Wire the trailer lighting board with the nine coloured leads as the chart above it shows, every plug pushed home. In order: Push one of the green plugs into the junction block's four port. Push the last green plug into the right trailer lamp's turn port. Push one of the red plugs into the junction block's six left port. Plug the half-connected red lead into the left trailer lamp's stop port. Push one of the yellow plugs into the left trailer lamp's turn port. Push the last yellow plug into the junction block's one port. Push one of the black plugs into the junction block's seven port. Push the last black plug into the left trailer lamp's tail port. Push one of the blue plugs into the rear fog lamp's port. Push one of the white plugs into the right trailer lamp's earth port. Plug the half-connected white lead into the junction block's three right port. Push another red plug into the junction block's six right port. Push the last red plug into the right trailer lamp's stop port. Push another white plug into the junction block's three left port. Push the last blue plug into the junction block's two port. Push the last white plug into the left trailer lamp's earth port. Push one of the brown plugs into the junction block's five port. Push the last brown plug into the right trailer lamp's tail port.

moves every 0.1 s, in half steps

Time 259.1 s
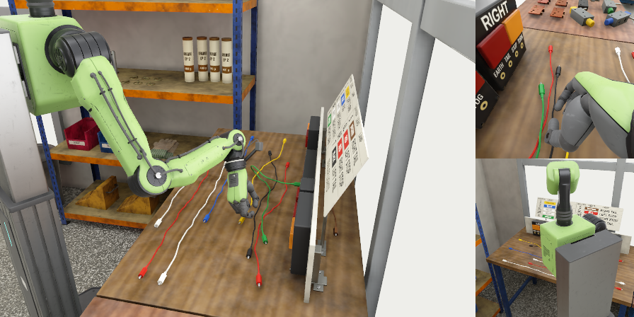C526 R512661490548588507466525409007t517531607i518563608m506543574r490540566e443618464

B500500478
R500500500500500500500 B500500487
hold
hold
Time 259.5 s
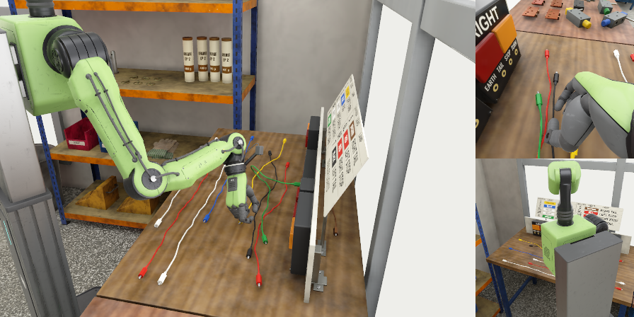C526 R512662485548588505463525411007t517531607i518563608m506543574r490540566e441618461

hold
hold
hold
R510508486497508503500
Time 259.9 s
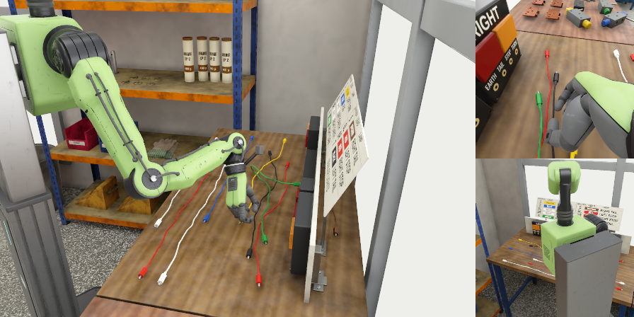C526 R512662485548588505463525411007t517531607i518563608m506543574r490540566e441618461

R520514475492514506500
R519516476491518510500
R511512484492516512500
R504506493495510509500
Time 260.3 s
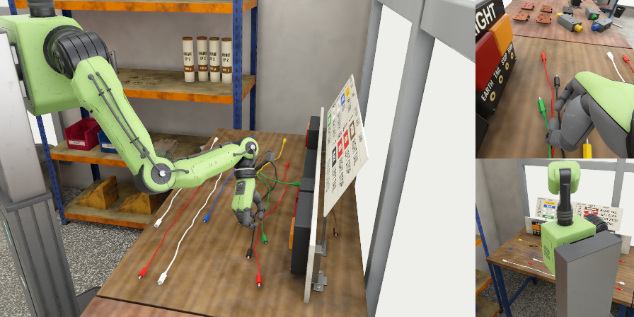C526 R515665480541591495451517415007t517531607i518563608m506543574r490540566e446616466

hold
R498500499
hold
hold
hold
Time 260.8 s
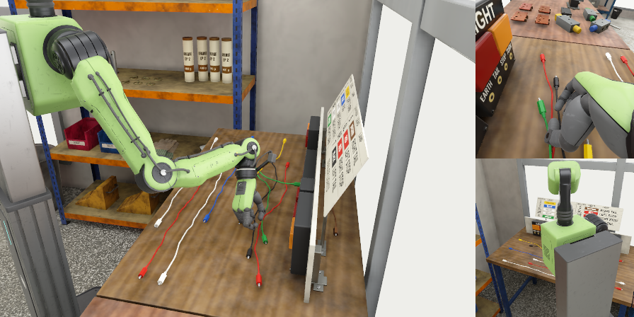C526 R515665480540591494450517415007t517531607i518563608m506543574r490540566e447616466

R500500500
R501500498
hold
hold
hold
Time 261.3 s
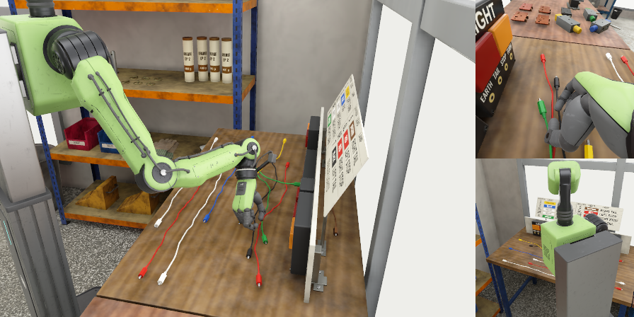C526 R515665480540591494450516415007t517531607i518563608m506543574r490540566e447616466

R509508492497500510500t500493501i499507499
R515514484494500519500
R521516479494500527500t500494500
R519518478495500530500t500498499
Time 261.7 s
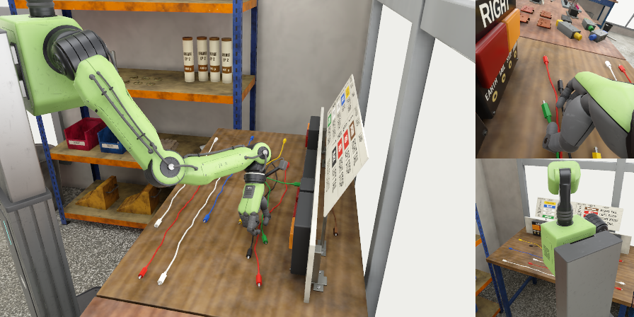C526 R518668476526596491449506414017t517524607i517570607m506543574r490540566e452614470

R511522484499504527500
R502526494501508519500
R498528499502506509500
R498524499501504502500
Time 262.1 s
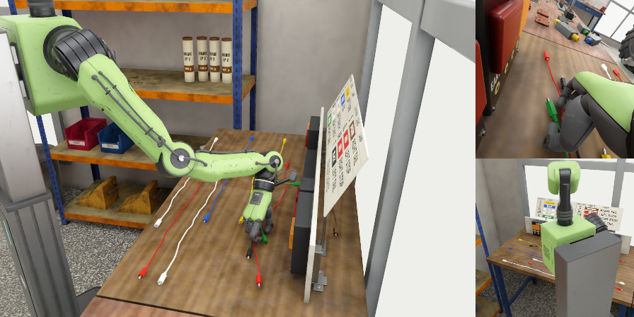C526 R518674475514599490445500416017t517524607i517570607m506543574r490540566e458610477

hold
R499504502
hold
Rt500504500i500496500
hold
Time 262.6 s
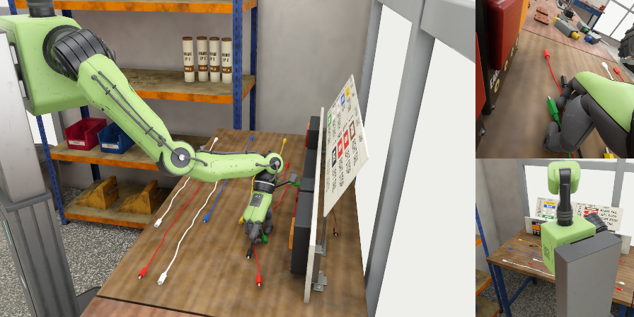C526 R518675475514599491444500417017t517525606i517570607m506543574r490540566e459610478

hold
Rt500501500
Rt500505498i501494498m500500497r500500498
Rt501510497i502490496r500500497
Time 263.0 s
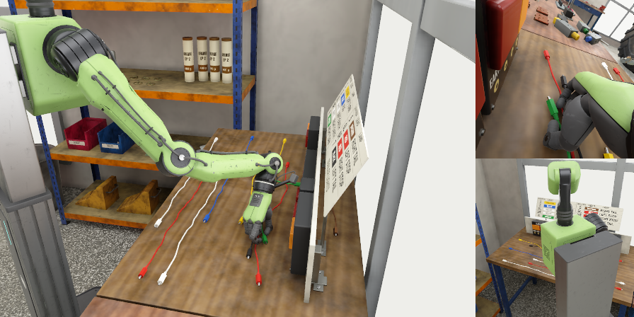C526 R518675475514599490444500417011t517529606i517567607m506543574r490540565e459610477

Rt501511496i502489495m500500497r500500497
Rt501509497i502491497m500500497r500500497
Rm500500497r500500497
Rt500504499i500495499m500500497
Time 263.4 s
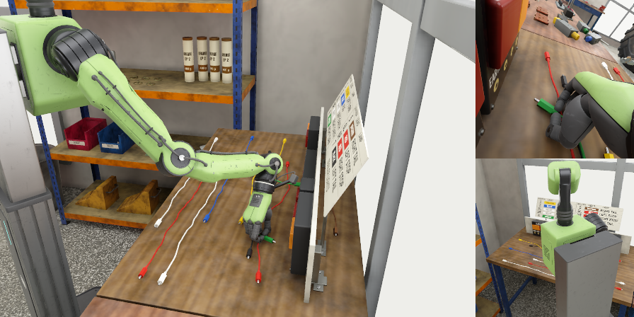C526 R518675475514599490444500417000t518539602i519558604m507544569r490540561e458610477

Rt500505499i500494499m500500497r500500497
Rt501506498i501493498m500500497
Rt501507497i501492498m500500497r500501497
Rt501508497m500500497
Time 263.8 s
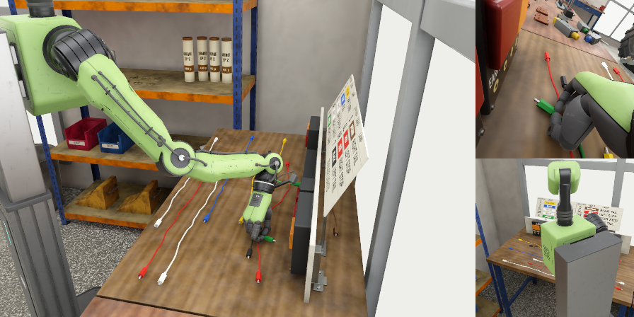C526 R518675475514599490444500417000t518540603i519557605m507544566r490541558e458610477

Ri502491497m500501498
Rt501509496m500501498r500501499
Ri502490496m500501499
Rt501510495r500501499
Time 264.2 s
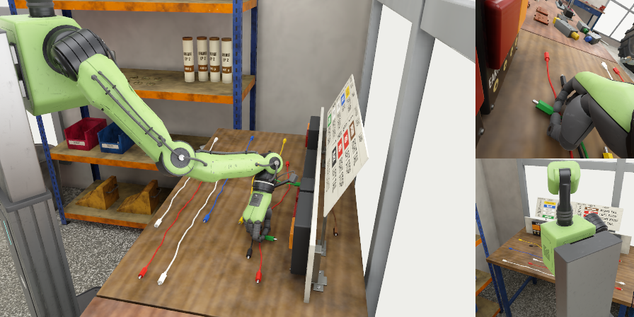C526 R518674475514599490444500417000t518540605i521556606m507545563r490542557e458610477

hold
hold
hold
hold
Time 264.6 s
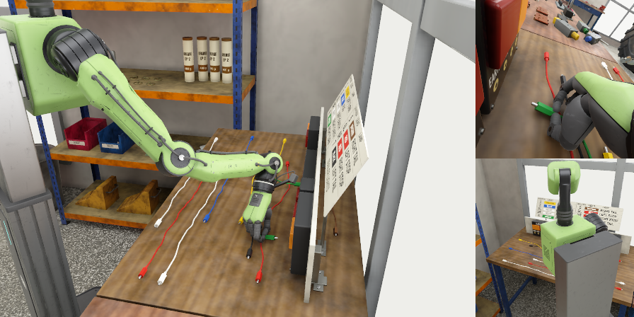C526 R518675475514599490444500417000t518540605i522555606m507545563r490542556e458610478

hold
hold
hold
hold
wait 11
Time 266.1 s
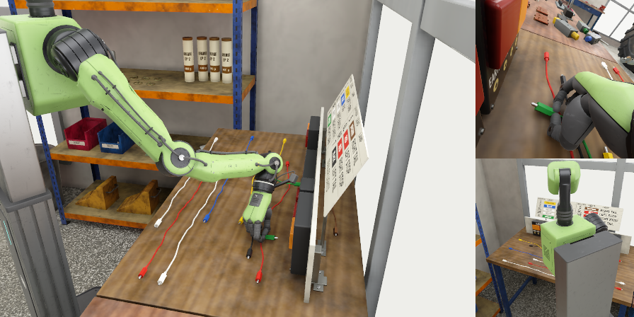C526 R518675475514599490444500417000t518540605i522555606m507545563r490542556e458610478

R503494497499496496500
R503482497499492489500
R503472497500490485500t501511494i499490495r500501500
R500464500498490485500t501508496i499493497
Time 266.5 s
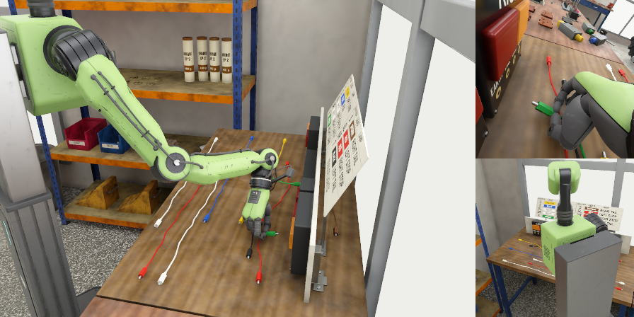C526 R519670475522597491449504414000t517540605i520555607m507545563r490543556e455612473

R498466501499490487500t501504498i499496498
R495472503499492489500t501505498i500495498
R498484501500496494500
hold
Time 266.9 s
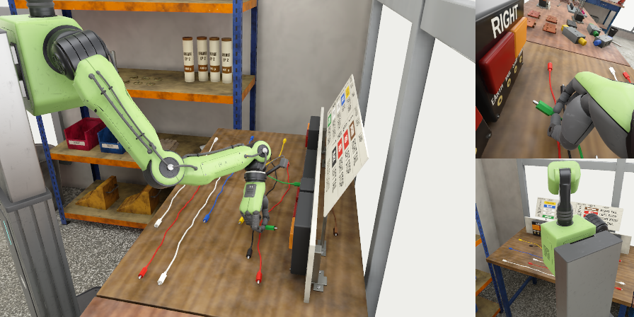C526 R518665475529595492454507412000t517539606i519555608m507545563r490543556e452613468

hold
hold
R502486501500490492500
R506470502502480486500
R503452511504470480500
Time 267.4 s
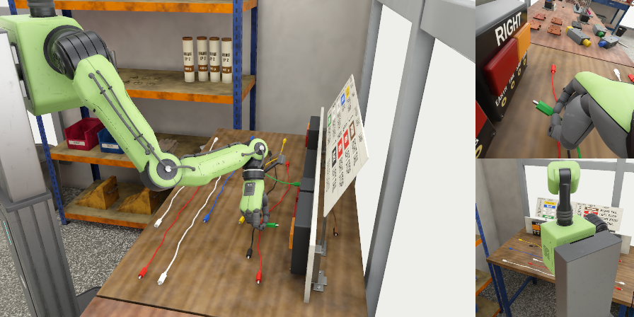C526 R519662475534594495460509409000t517539606i519555608m507545563r490543556e450613464

R500442523506464481500
R496452528504466487500
R498472529504474495500
R501490519502486501500
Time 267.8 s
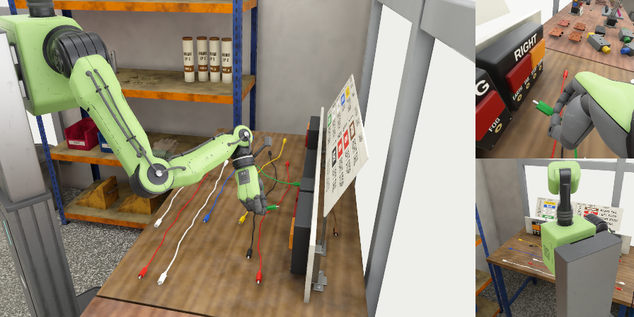C526 R519653481543590507483515403000t517539606i519555608m507545563r490543556e447613457

hold
hold
hold
B500500498
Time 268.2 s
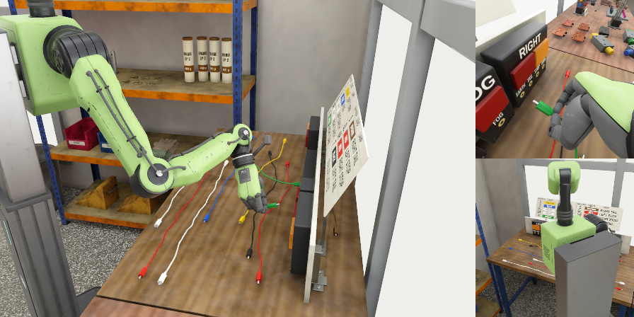C526 R519653482542590508485515402000t517539606i519555608m507545563r490543556e447613457

B500500489
B500500472
R499500498 B500500454
R499500496 B500500444
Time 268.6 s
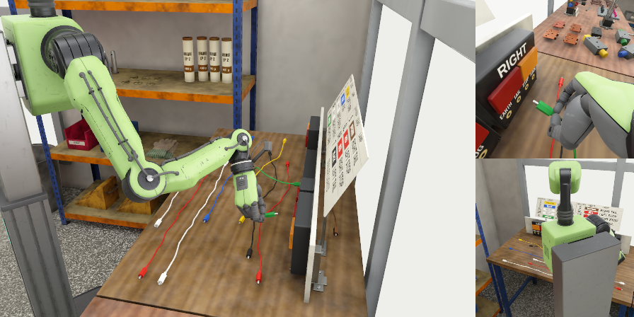C526 R516653467543590503476515404000t517539606i519555608m507545563r490543556e443613451

B500500444
B500500454
B500500471
hold
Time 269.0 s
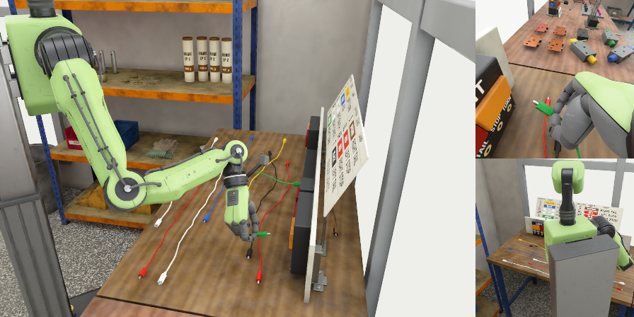C526 R511653449543590498465515408000t517539606i519555608m507545563r490543556e435613441

R500498504
R500498502
hold
hold
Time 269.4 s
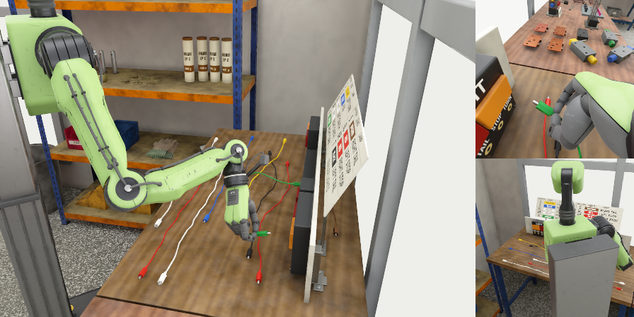C526 R511653450543590499465515407000t517539606i519555608m507545563r490543556e435613441

hold
R502506496497498510500
R507516490496494522500
R515534481496492532500
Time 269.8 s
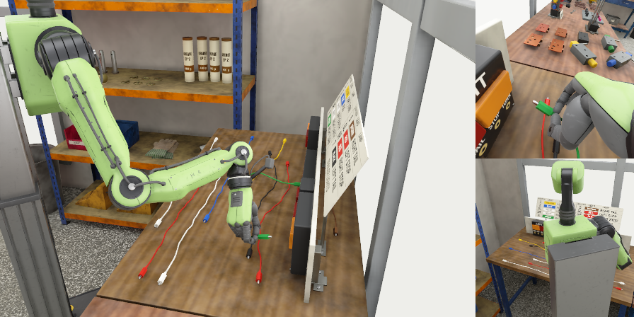C526 R512655449533594498467510406000t517539606i519555608m507545563r490543556e437613442

R522548474497490536500
R522548478502490528500t501506497i501494497
R517536485503492516500t501507496i501493496
R509518493501496508500t502509495i502492495
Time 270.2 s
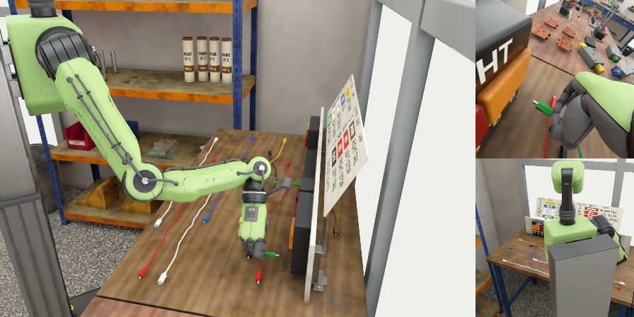C526 R515664444516599500471505404000t517539606i519555608m507545563r490543556e443612448

Rt501508496i501493496
Rt501506497i501495497
R500500500
R502500500500498500500
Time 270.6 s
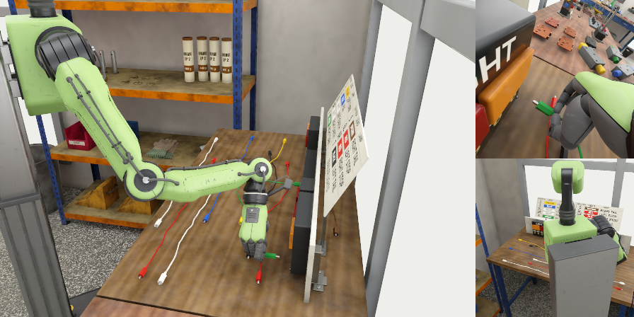C526 R515665444515599501471505404000t517540606i519555608m507545563r490543556e444611448

R512498497502494506500
R522496496503490512500
R528496496505488514500
R526498496505488514500
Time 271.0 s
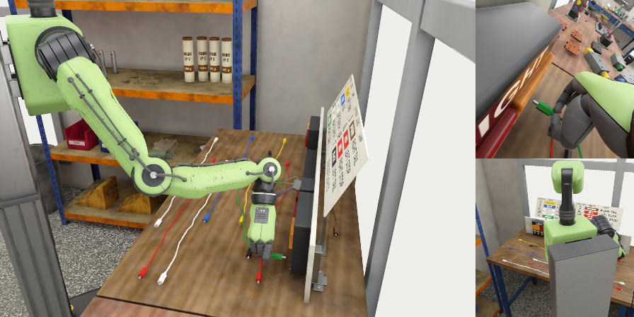C526 R520664444507600504478505403000t517540606i519555608m507545563r490543556e449609451

R520498495503492508500
R516498495502496502500
R514498497
R512498497502500498500
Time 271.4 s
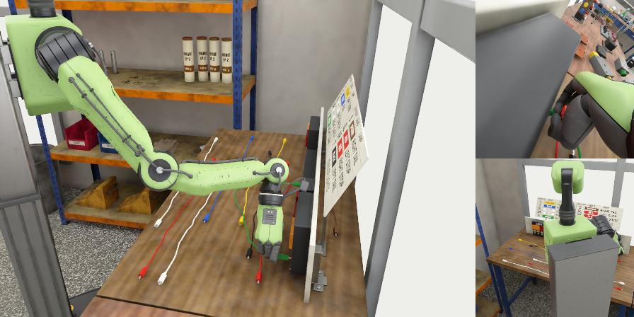C526 R523664443504600506480507402000t517540606i519555608m507545563r490543556e453607453

R510498499
Rt502507496i501493496
Rt503508496i502492496
Rt503509495i502491495
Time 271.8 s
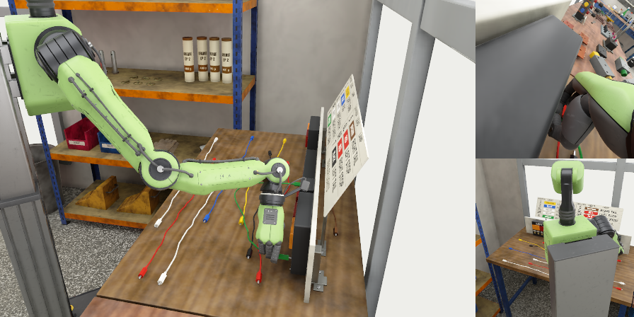C526 R523664443504600506480507402000t516540606i519556608m507545563r490543556e453606453

Rt503511494i502489494
Rt503512493i502488493
Ri502488492
R510498499
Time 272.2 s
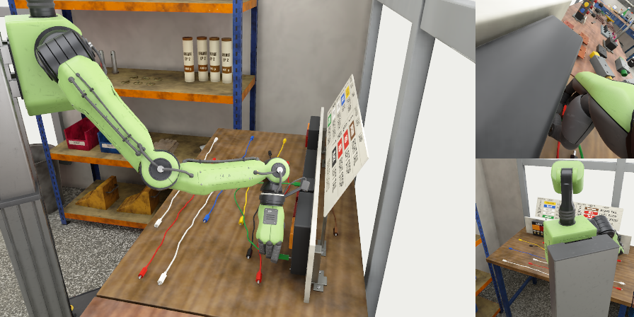C526 R523664443504600506480507402000t516540606i519556608m507545563r490543556e453606453

R516498497502500498500
R522498496
R526496496502500496500
R524496498
